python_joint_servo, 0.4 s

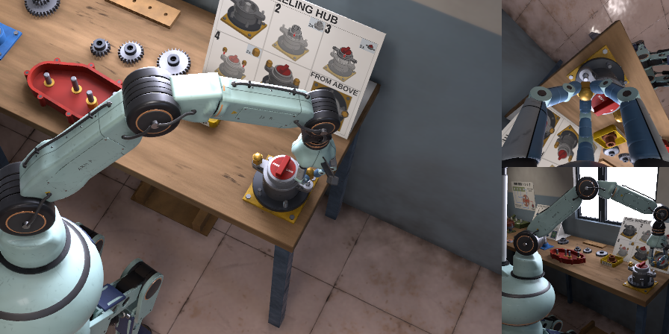R joints 47 37 71 8 66 -167, 400 -434 150, -1 1 -100, -45 89 1, 16, tips 0 -15 146, 14 8 146, -14 8 146. Torso joints 180. Base. Camera -426 -791 1834, 40 25 -88, 54 -84 1
arm.servo_j([0.817, 0.647, 1.232, 0.147, 1.147, -2.913])
arm.gripper.move(0.016)
arm.move_thumb(0.000, -0.015, 0.146)
arm.move_index(0.014, 0.008, 0.146)
arm.move_middle(-0.014, 0.008, 0.146)
torso.move(0.180)
base.move(0.000, 0.000, 0.000)

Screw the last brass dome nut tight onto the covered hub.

arm.servo_j([0.815, 0.666, 1.251, 0.149, 1.109, -2.916])
arm.gripper.move(0.001)
arm.move_thumb(0.000, 0.005, 0.135)
arm.move_index(-0.012, -0.008, 0.128)
arm.move_middle(0.010, -0.006, 0.129)
